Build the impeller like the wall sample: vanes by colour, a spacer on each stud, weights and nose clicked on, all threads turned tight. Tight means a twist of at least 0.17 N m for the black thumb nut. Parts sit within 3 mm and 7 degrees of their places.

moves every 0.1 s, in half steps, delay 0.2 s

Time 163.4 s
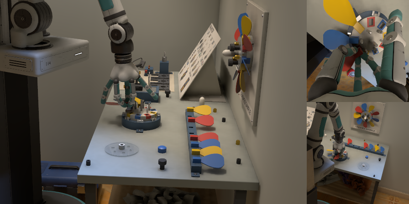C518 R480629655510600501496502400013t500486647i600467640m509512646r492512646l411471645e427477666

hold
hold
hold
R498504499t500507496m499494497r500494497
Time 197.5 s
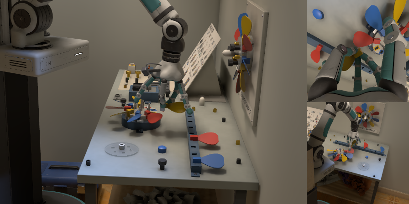C518 R509621639490599502533502595012t500486646i589471645m508512646r492511646l404468643e445488660

R477520548503506500500
R487530525502504501500m497490495
R494528508
R497518500
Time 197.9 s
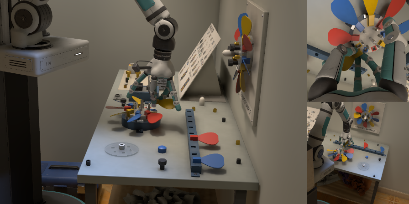C518 R504625651489599503538502592012t500486646i589471645m508512646r492511646l404468643e444487664

R498506499501500498500
hold
hold
hold
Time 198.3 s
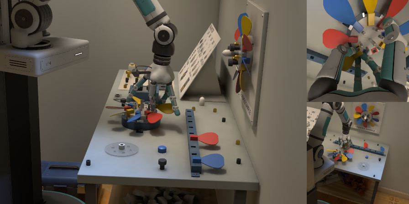C518 R504628651489599503538501592012t500486646i589471645m508511646r492511646l404468643e446488664

hold
hold
R497498498
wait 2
R498498499
hold
R498498499498500499500m497490494r502490495
hold
R497500500498498499500
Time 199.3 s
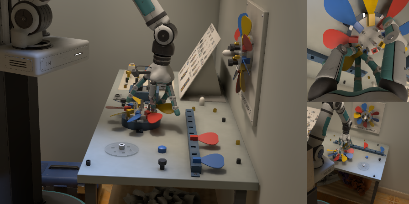C518 R504628651489599503538501592012t500486646i589471645m508511646r492511646l404468643e446488664

R497504500
R498506499
R498508499
R497506498
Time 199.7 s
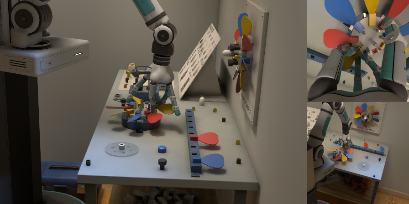C518 R505629651490599502537502593012t500485646i589471645m508511646r491511646l404468643e446488664

R498504499
R498502499
hold
hold
